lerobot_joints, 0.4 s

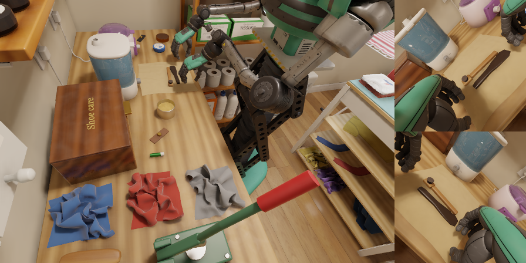R joints -38 29 16 120 41 -50 -14, 301 -336 53, -1 0 -100, 97 22 -1, 32, tips 15 23 124, 21 70 125, 4 70 126, -13 71 122, -27 73 109. L joints 28 7 -83 98 -7 -83 73, 299 -134 62, 1 1 -100, -98 20 -1, 32, tips 15 -23 124, 21 -69 126, 4 -71 125, -12 -71 122, -27 -74 109. Torso joints 440. Base. Camera 492 596 614, -21 -59 -78, -97 22 10
{"right_j1.pos": -37.8, "right_j2.pos": 29.1, "right_j3.pos": 15.6, "right_j4.pos": 120.0, "right_j5.pos": 40.6, "right_j6.pos": -49.9, "right_j7.pos": -13.9, "right_grip.pos": 33, "right_thumb_x.pos": 15.2, "right_thumb_y.pos": 23.3, "right_thumb_z.pos": 124.3, "right_index_x.pos": 21.2, "right_index_y.pos": 70.1, "right_index_z.pos": 125.2, "right_middle_x.pos": 4.0, "right_middle_y.pos": 70.3, "right_middle_z.pos": 125.7, "right_ring_x.pos": -12.5, "right_ring_y.pos": 70.9, "right_ring_z.pos": 121.7, "right_little_x.pos": -27.5, "right_little_y.pos": 73.2, "right_little_z.pos": 109.4, "left_j1.pos": 28.0, "left_j2.pos": 6.9, "left_j3.pos": -82.9, "left_j4.pos": 97.9, "left_j5.pos": -7.2, "left_j6.pos": -83.2, "left_j7.pos": 73.2, "left_grip.pos": 34, "left_thumb_x.pos": 15.2, "left_thumb_y.pos": -22.7, "left_thumb_z.pos": 124.4, "left_index_x.pos": 20.9, "left_index_y.pos": -69.5, "left_index_z.pos": 125.6, "left_middle_x.pos": 4.1, "left_middle_y.pos": -71.0, "left_middle_z.pos": 125.3, "left_ring_x.pos": -12.4, "left_ring_y.pos": -71.5, "left_ring_z.pos": 121.7, "left_little_x.pos": -27.3, "left_little_y.pos": -73.7, "left_little_z.pos": 109.4, "t1.pos": 439.7, "forward.pos": 0.0, "left.pos": 0.0, "turn_left.pos": 0.0}

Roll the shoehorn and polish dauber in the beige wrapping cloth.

{"right_j1.pos": -37.8, "right_j2.pos": 29.1, "right_j3.pos": 15.4, "right_j4.pos": 119.8, "right_j5.pos": 40.5, "right_j6.pos": -49.6, "right_j7.pos": -14.1, "right_grip.pos": 33, "right_thumb_x.pos": 15.1, "right_thumb_y.pos": 23.0, "right_thumb_z.pos": 124.3, "right_index_x.pos": 21.1, "right_index_y.pos": 70.1, "right_index_z.pos": 125.1, "right_middle_x.pos": 4.0, "right_middle_y.pos": 69.6, "right_middle_z.pos": 125.1, "right_ring_x.pos": -12.5, "right_ring_y.pos": 70.8, "right_ring_z.pos": 121.7, "right_little_x.pos": -27.4, "right_little_y.pos": 73.0, "right_little_z.pos": 109.4, "left_j1.pos": 27.6, "left_j2.pos": 6.3, "left_j3.pos": -82.9, "left_j4.pos": 96.0, "left_j5.pos": -7.3, "left_j6.pos": -81.6, "left_j7.pos": 73.5, "left_grip.pos": 33, "left_thumb_x.pos": 15.3, "left_thumb_y.pos": -23.8, "left_thumb_z.pos": 124.3, "left_index_x.pos": 20.9, "left_index_y.pos": -69.7, "left_index_z.pos": 125.5, "left_middle_x.pos": 4.1, "left_middle_y.pos": -69.9, "left_middle_z.pos": 124.8, "left_ring_x.pos": -12.4, "left_ring_y.pos": -71.5, "left_ring_z.pos": 121.7, "left_little_x.pos": -27.3, "left_little_y.pos": -73.3, "left_little_z.pos": 109.4, "t1.pos": 439.7, "forward.pos": 0.1, "left.pos": -0.1, "turn_left.pos": 0.0}
